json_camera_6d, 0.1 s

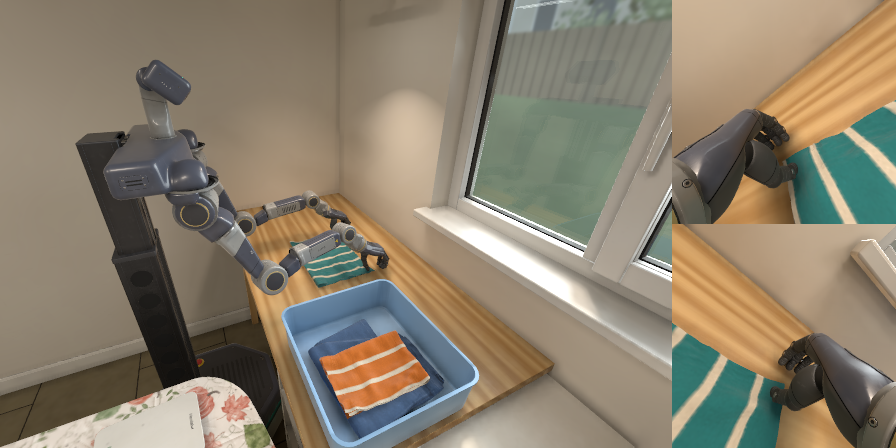R 150 166 1242, 12 85 51, 90 -31 30, 36, tips 15 22 125, 21 72 125, 4 72 125, -13 73 121, -27 75 109. L 24 40 1485, 13 85 51, -90 32 -30, 36, tips 15 -21 124, 21 -72 125, 4 -73 125, -13 -72 122, -28 -75 109. Base. Camera 1542, 0 -89 -46
{"right": {"position": [0.150, 0.166, 1.242], "rotation": [-0.415, -0.421, 0.807, 0.901, -0.312, 0.301], "gripper": 0.036, "thumb": [0.015, 0.022, 0.125], "index": [0.021, 0.072, 0.125], "middle": [0.004, 0.072, 0.125], "ring": [-0.013, 0.073, 0.121], "little": [-0.027, 0.075, 0.109]}, "left": {"position": [0.024, 0.040, 1.485], "rotation": [0.417, 0.418, -0.807, -0.900, 0.315, -0.302], "gripper": 0.036, "thumb": [0.015, -0.021, 0.124], "index": [0.021, -0.072, 0.125], "middle": [0.004, -0.073, 0.125], "ring": [-0.013, -0.072, 0.122], "little": [-0.028, -0.075, 0.109]}, "base": [0.000, 0.000, 0.000]}

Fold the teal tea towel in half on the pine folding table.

{"right": {"position": [0.150, 0.159, 1.238], "rotation": [-0.415, -0.420, 0.807, 0.901, -0.312, 0.301], "gripper": 0.037, "thumb": [0.015, 0.021, 0.124], "index": [0.021, 0.073, 0.125], "middle": [0.004, 0.072, 0.125], "ring": [-0.013, 0.073, 0.121], "little": [-0.027, 0.075, 0.109]}, "left": {"position": [0.024, 0.031, 1.482], "rotation": [0.417, 0.419, -0.807, -0.900, 0.315, -0.302], "gripper": 0.036, "thumb": [0.015, -0.022, 0.124], "index": [0.020, -0.073, 0.125], "middle": [0.004, -0.073, 0.125], "ring": [-0.012, -0.072, 0.122], "little": [-0.028, -0.075, 0.109]}, "base": [0.000, 0.000, 0.000]}
